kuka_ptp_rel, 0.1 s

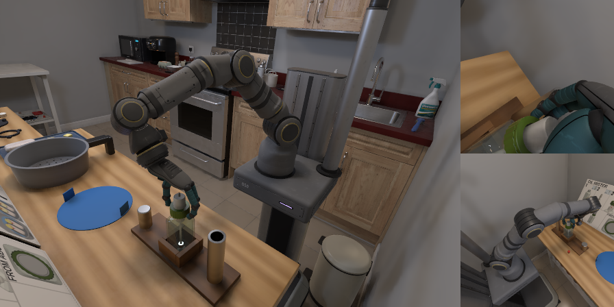R joints 32 39 29 75 17 83 -113, 498 -9 145, 0 0 -100, -20 98 0, 51, tips 13 8 105, 18 71 106, 3 71 105. Torso joints 579. Base. Camera 770 317 500, -72 -53 -46, -62 78 7

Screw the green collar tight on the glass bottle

PTP_REL {A1 -0.36, A2 0.54, A3 0.10, A4 -0.80, A5 -0.64, A6 0.95, A7 -0.85}
GRIP(50.7)
